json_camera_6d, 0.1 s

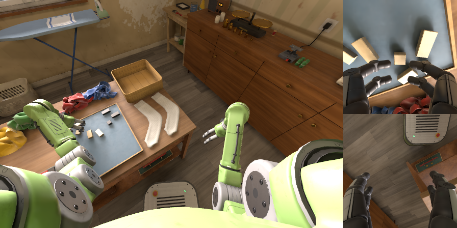R 260 136 713, 0 55 84, -100 6 -4, 126, tips 18 -74 147, 18 74 147, -18 74 147, -18 -74 147. L -575 90 786, -1 43 90, -100 6 -4, 34, tips 18 25 131, 18 -25 131, -18 -25 131, -18 25 131. Base. Camera 742, 0 -55 -84
{"right": {"position": [0.260, 0.136, 0.713], "rotation": [0.076, 0.833, -0.548, -0.997, 0.063, -0.042], "gripper": 0.126, "thumb": [0.018, -0.074, 0.147], "index": [0.018, 0.074, 0.147], "middle": [-0.018, 0.074, 0.147], "ring": [-0.018, -0.074, 0.147]}, "left": {"position": [-0.575, 0.090, 0.786], "rotation": [0.065, 0.902, -0.426, -0.998, 0.056, -0.036], "gripper": 0.034, "thumb": [0.018, 0.025, 0.131], "index": [0.018, -0.025, 0.131], "middle": [-0.018, -0.025, 0.131], "ring": [-0.018, 0.025, 0.131]}, "base": [0.000, 0.000, 0.000]}

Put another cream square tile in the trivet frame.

{"right": {"position": [0.260, 0.136, 0.714], "rotation": [0.076, 0.834, -0.547, -0.997, 0.064, -0.041], "gripper": 0.126, "thumb": [0.018, -0.074, 0.147], "index": [0.018, 0.074, 0.147], "middle": [-0.018, 0.074, 0.147], "ring": [-0.018, -0.074, 0.147]}, "left": {"position": [-0.575, 0.093, 0.789], "rotation": [0.074, 0.901, -0.426, -0.997, 0.063, -0.040], "gripper": 0.034, "thumb": [0.018, 0.026, 0.131], "index": [0.018, -0.025, 0.131], "middle": [-0.018, -0.025, 0.131], "ring": [-0.018, 0.025, 0.131]}, "base": [0.000, 0.000, 0.000]}
